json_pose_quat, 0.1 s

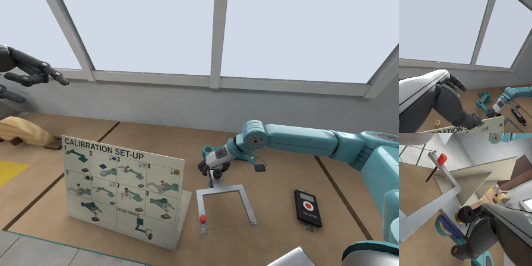R 423 -188 97, 17 -5 -98, 22 97 -1, 56, tips 15 11 124, 21 83 126, 4 83 125. L 499 172 452, -41 -71 -58, -87 50 0, 43, tips 15 -7 124, 15 -87 126, 6 -43 74. Base. Head -20 40. Camera 157 -29 549, 72 -26 -64, -34 -94 0
{"right": {"position": [0.423, -0.188, 0.097], "rotation": [0.087, 0.111, 0.990, -0.015], "gripper": 0.056, "thumb": [0.015, 0.011, 0.124], "index": [0.021, 0.083, 0.126], "middle": [0.004, 0.083, 0.125]}, "left": {"position": [0.499, 0.172, 0.452], "rotation": [0.398, 0.443, -0.769, 0.231], "gripper": 0.043, "thumb": [0.015, -0.007, 0.124], "index": [0.015, -0.087, 0.126], "middle": [0.006, -0.043, 0.074]}, "base": [0.000, 0.000, 0.000], "head": [-0.349, 0.700]}

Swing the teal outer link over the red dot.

{"right": {"position": [0.423, -0.188, 0.090], "rotation": [0.088, 0.109, 0.990, -0.011], "index": [0.021, 0.082, 0.125]}, "left": {"middle": [0.006, -0.043, 0.073]}}
